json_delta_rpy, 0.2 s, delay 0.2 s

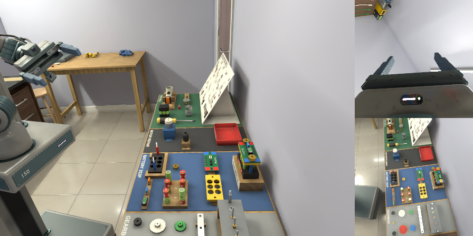R 464 -61 469, 94 -32 -7, 32 86 40, 110. Base. Camera 929 -552 623, -27 84 -48, 96 27 -6

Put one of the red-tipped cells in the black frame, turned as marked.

{"base": {"forward": 7.3, "left": 0.1, "turn_left": 0.9}}
